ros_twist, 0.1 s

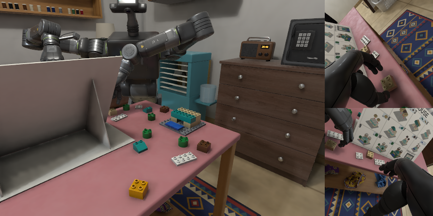R 465 -255 148, 0 0 -100, 90 44 0, 96, tips 15 -12 123, 21 106 124, 4 106 125, -13 107 122, -28 104 102. L 490 -43 51, 0 0 -100, -64 76 0, 46, tips 15 -16 124, 24 -78 125, 7 -77 125, -10 -41 66, -21 -39 60. Base. Camera 1223 198 317, -93 -3 -36, -3 100 0

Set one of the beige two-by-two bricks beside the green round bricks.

right_twist: {linear: {x: 0.000, y: 0.000, z: 0.000}, angular: {x: 0.00, y: 0.00, z: 0.00}}
right_gripper: {position: 0.096}
right_thumb: {thumb_x: 0.000, thumb_y: 0.000, thumb_z: 0.000}
right_index: {index_x: 0.000, index_y: 0.000, index_z: 0.000}
right_middle: {middle_x: 0.000, middle_y: 0.000, middle_z: 0.000}
right_ring: {ring_x: 0.000, ring_y: 0.000, ring_z: 0.000}
right_little: {little_x: 0.000, little_y: 0.000, little_z: 0.000}
left_twist: {linear: {x: 0.000, y: 0.000, z: 0.000}, angular: {x: 0.00, y: 0.00, z: 0.00}}
left_gripper: {position: 0.047}
left_thumb: {thumb_x: 0.000, thumb_y: 0.000, thumb_z: 0.000}
left_index: {index_x: 0.000, index_y: 0.000, index_z: 0.000}
left_middle: {middle_x: 0.000, middle_y: 0.000, middle_z: 0.000}
left_ring: {ring_x: 0.000, ring_y: 0.000, ring_z: 0.000}
left_little: {little_x: 0.000, little_y: 0.000, little_z: 0.000}
cmd_vel: {linear: {x: 0.000, y: 0.000}, angular: {z: 0.00}}
